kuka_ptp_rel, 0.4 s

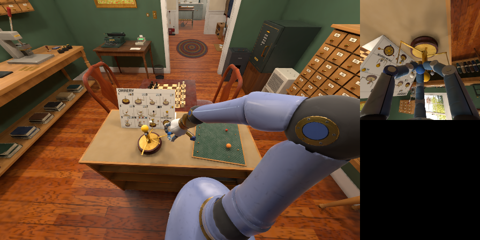R joints 54 16 81 131 17 21 -117, 411 235 201, 23 51 -83, -61 74 29, 15, tips 0 -14 146, 14 8 146, -14 8 146. Torso joints 517. Base. Camera 19 156 740, 68 4 -74, 6 -100 0

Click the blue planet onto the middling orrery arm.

PTP_REL {A1 -20.55, A2 2.86, A3 -13.00, A4 -6.15, A5 -5.65, A6 -0.77, A7 7.00}
GRIP(0.1)
